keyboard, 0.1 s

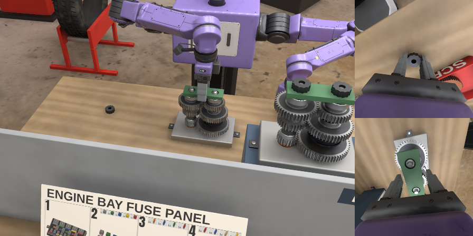R 76 685 912, -1 100 -1, 20 1 98, 62. L 391 849 978, 0 100 0, 69 0 -73, 34. Base. Camera 1662, -1 66 75, 100 1 0

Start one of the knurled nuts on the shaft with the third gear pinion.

R> r6 L> r5 x10
